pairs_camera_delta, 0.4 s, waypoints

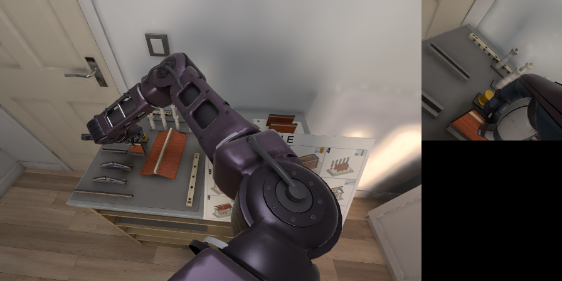R -288 8 689, 0 63 77, 10 -77 63, 3, tips 12 30 105, 20 46 105, 5 45 105, -8 34 54, -18 33 49. Base. Head -56 50. Camera 613, 0 -64 -77

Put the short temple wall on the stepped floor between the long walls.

position x=+13 y=-35 z=-23 rotation rx=-4.5 ry=+0.2 rz=+3.6 grip=-3 thumb thumb_x=+0 thumb_y=+4 thumb_z=-1 index index_x=+0 index_y=-1 index_z=+0 middle middle_x=+0 middle_y=-1 middle_z=+0 ring ring_x=+0 ring_y=+0 ring_z=-1 little little_x=+0 little_y=+0 little_z=+0 | base forward=+0 left=+0 turn_left=+0.0 | head pan=+0.2 tilt=+0.0
